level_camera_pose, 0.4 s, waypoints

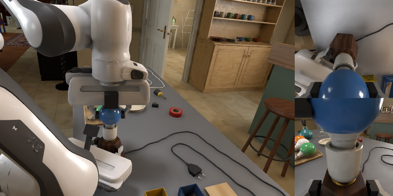R -79 366 432, 38 0 92, 92 0 -38, 62. L -74 269 444, 0 100 0, 98 0 21, 59. Camera 441, 4 43 90, 100 -10 0
R480592358538500592592500462062 L481567361500600500598500521059

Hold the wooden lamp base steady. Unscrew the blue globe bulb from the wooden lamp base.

R480592358539500592592500461052 L481567361500600500544500590053
